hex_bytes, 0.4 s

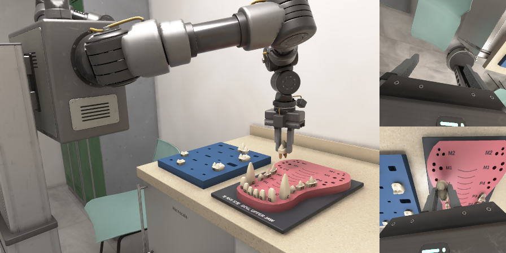R 282 299 904, 1 100 0, 75 0 -66, 25. L -360 132 1416, 0 100 0, 65 0 -76, 110. Base. Camera 400, -1 23 97, 100 5 0

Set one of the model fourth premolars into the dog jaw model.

7C077E90A7FD7FD6F9FFF800800800800800800000800800800
